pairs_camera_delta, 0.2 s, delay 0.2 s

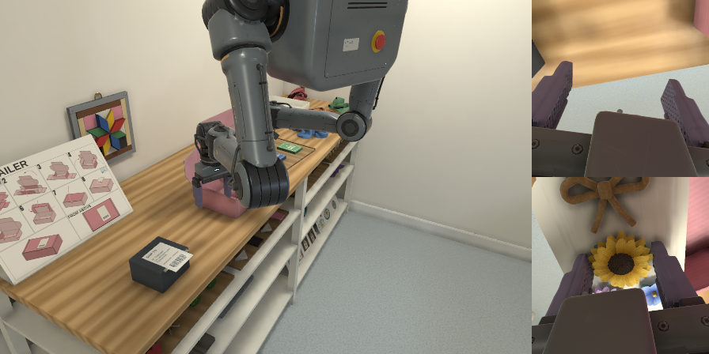R -48 -18 1352, -3 88 47, -64 -38 67, 62. L -160 64 1126, -3 88 47, 77 -28 58, 94. Base. Camera 1586, 3 -88 -47

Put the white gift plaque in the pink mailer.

R: position x=-65 y=+3 z=-13 rotation rx=+0.0 ry=-0.4 rz=-0.2 grip=-5 | L: position x=+0 y=+0 z=+0 | base forward=+0 left=+0 turn_left=+0.0
